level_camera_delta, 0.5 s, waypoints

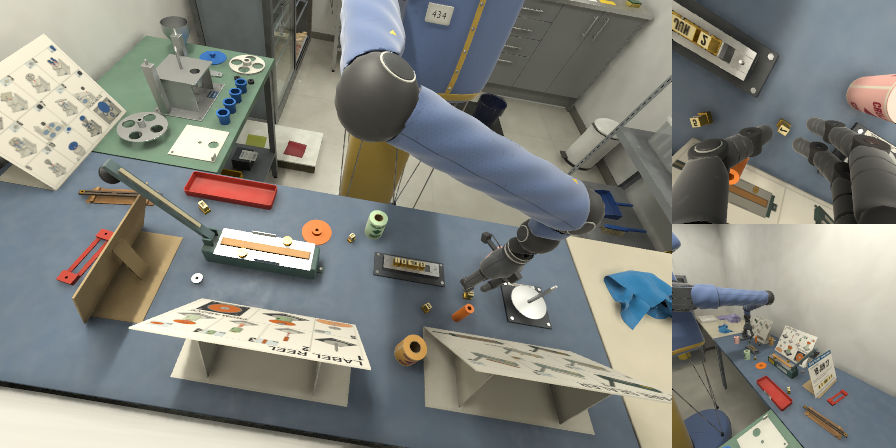R 480 751 340, 0 100 0, 94 0 33, 34, tips 0 -26 177, 15 39 178, -15 23 178. Base. Camera 825, 9 82 57, 99 -11 0

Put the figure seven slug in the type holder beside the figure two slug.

R502537499500502499501t500499500i500501499m500500500 B500500500
